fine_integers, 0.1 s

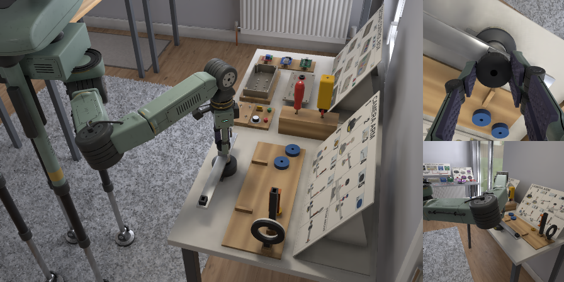R 661 -84 106, 0 0 -100, -30 95 0, 40. Base. Camera 809 -1052 975, -14 74 -66, 99 14 -5
66063,-8397,10650,-4750,31050,-10,4000,0,0,0

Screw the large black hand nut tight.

66074,-8482,10641,-109,31410,-77,3420,18,-10,0
